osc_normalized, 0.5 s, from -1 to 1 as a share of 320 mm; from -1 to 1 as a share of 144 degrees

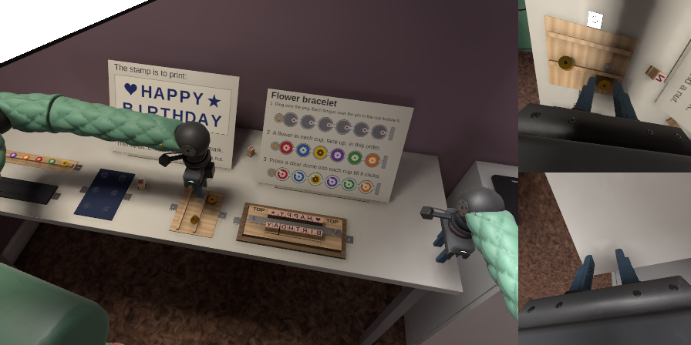R 599 -663 876, 0 0 -100, 100 7 0, 36. L 633 11 871, 0 -1 -100, 100 7 0, 30. Camera 58 -281 1724, 62 13 -78, 24 -97 3

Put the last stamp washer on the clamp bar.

[0.001, 0.000, -0.001, 0.000, 0.000, 0.000, 0.34, 0.004, 0.034, -0.006, 0.002, -0.001, 0.000, 0.46]
